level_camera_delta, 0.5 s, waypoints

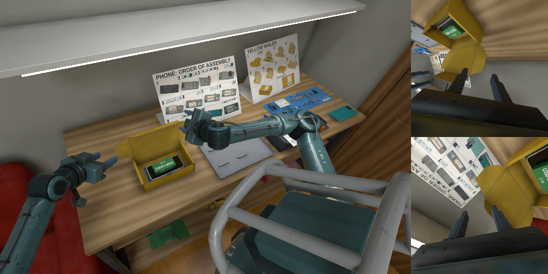R -38 549 554, -49 46 74, -26 74 -63, 52. L -291 596 411, 23 55 80, -97 4 25, 52. Base. Camera 792, 5 75 66, 100 -6 0

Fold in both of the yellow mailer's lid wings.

R548556556426483541500 L500501500500500500500 B500500500
